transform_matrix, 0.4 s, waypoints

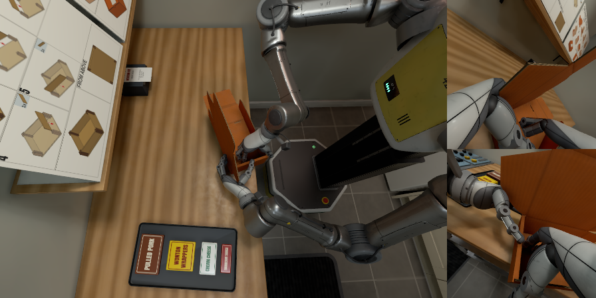R 490 72 44, -27 24 -93, 96 2 -28, 99, tips 9 -5 134, 24 108 136, 6 110 135, -12 105 132. L 572 88 88, -29 -92 -25, -94 23 25, 85, tips 10 2 133, 25 -99 136, 6 -100 136, -12 -100 131. Base. Camera 655 307 814, -4 -34 -94, -100 5 3
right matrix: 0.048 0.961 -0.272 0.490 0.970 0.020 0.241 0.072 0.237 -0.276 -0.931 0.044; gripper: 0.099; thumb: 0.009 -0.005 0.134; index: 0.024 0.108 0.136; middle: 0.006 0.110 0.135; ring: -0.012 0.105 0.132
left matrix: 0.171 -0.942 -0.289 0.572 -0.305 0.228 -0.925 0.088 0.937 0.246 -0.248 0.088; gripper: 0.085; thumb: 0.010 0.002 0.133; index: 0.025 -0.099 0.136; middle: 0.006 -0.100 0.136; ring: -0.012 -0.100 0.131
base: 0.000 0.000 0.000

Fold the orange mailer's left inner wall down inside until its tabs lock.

right matrix: 0.022 0.965 -0.263 0.496 0.906 0.092 0.413 0.062 0.423 -0.247 -0.872 0.049; gripper: 0.102; thumb: 0.009 -0.008 0.134; index: 0.025 0.112 0.135; ring: -0.012 0.111 0.132
left matrix: 0.116 -0.957 -0.266 0.571 -0.305 0.220 -0.927 0.083 0.945 0.189 -0.266 0.072; gripper: 0.071; thumb: 0.015 -0.031 0.132; index: 0.025 -0.100 0.135; middle: 0.005 -0.095 0.136
